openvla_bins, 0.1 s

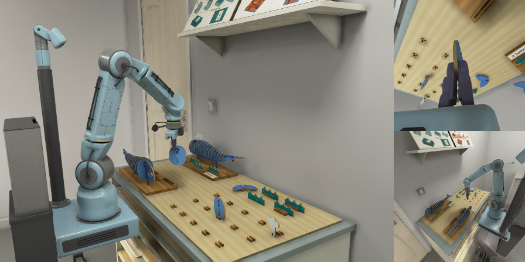R -101 75 1419, 1 98 19, 14 -19 97, 4. Base. Camera 1362, -2 -98 -19

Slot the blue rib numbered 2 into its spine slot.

115 124 131 128 114 125 0 128 128 128
